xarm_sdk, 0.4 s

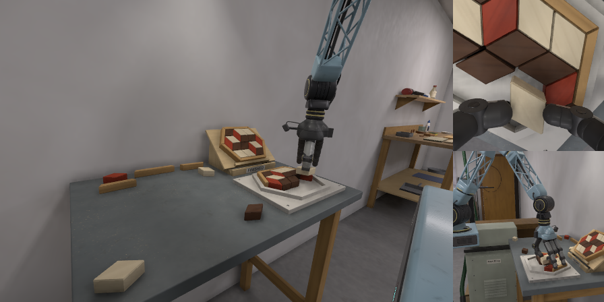R 480 -379 72, 1 0 -100, 37 -93 1, 30, tips 0 -29 158, 30 98 175, 0 25 160, -30 98 175. Base. Camera 183 343 295, 68 -69 -24, -70 -71 7
arm.set_servo_cartesian([479.5, -379.0, 72.1, 179.7, -0.2, 22.0])
arm.set_gripper_position(170)
arm.move_thumb(0.0, -28.7, 157.9)
arm.move_index(30.3, 98.5, 175.1)
arm.move_middle(0.0, 25.0, 159.9)
arm.move_ring(-30.3, 98.4, 175.1)
base.move(0.0, 0.0, 0.0)

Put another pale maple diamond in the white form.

arm.set_servo_cartesian([480.5, -378.9, 52.5, 178.8, -0.4, 21.5])
arm.set_gripper_position(89)
arm.move_thumb(0.0, -24.9, 156.7)
arm.move_index(30.3, 100.1, 173.7)
arm.move_middle(0.0, 19.1, 157.4)
arm.move_ring(-30.3, 100.1, 173.8)
